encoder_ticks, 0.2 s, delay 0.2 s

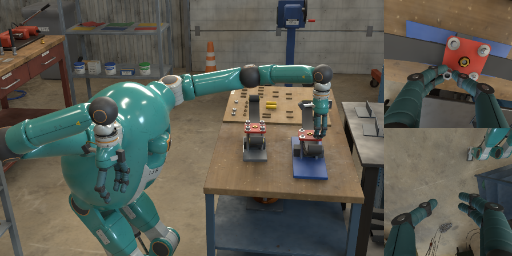R joints 115 136 -62 122 121 -108 -71, 267 -460 233, 0 0 -100, 0 100 0, 40, tips 0 -29 145, 12 28 146, -12 28 146. L joints 114 58 -69 48 -90 100 130, 662 328 127, 0 0 -100, -41 91 0, 9, tips 0 15 145, 12 -9 147, -12 -14 146. Torso joints 381. Base. Camera 917 -1311 886, -40 82 -41, 91 42 -4
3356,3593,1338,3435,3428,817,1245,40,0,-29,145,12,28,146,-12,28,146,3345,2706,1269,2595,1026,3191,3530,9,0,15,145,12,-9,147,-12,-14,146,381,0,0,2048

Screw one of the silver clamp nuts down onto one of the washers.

3356,3593,1337,3435,3427,817,1245,41,0,-29,145,12,28,146,-12,27,146,3347,2700,1270,2582,1022,3192,2955,0,0,-1,139,12,2,142,-12,-2,143,382,0,0,2048
